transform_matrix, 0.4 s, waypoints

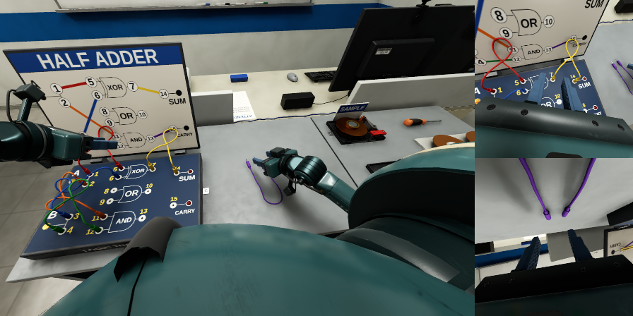R 434 -264 64, 81 15 -57, -18 98 1, 51. L 509 162 230, 54 -45 -71, -64 -77 0, 30. Base. Head -22 50. Camera 100 -29 535, 60 -24 -77, -38 -93 0
right matrix: -0.559 -0.179 0.810 0.434 -0.097 0.984 0.150 -0.264 -0.824 0.006 -0.567 0.064; gripper: 0.051
left matrix: 0.545 -0.637 0.545 0.509 -0.453 -0.771 -0.449 0.162 0.706 -0.002 -0.708 0.230; gripper: 0.030
base: 0.000 0.000 0.000
head: -0.389 0.872

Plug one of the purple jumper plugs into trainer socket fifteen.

right matrix: -0.563 -0.136 0.816 0.432 -0.072 0.991 0.115 -0.267 -0.824 0.006 -0.567 0.057
left matrix: 0.545 -0.637 0.545 0.509 -0.453 -0.771 -0.448 0.162 0.706 -0.002 -0.708 0.230
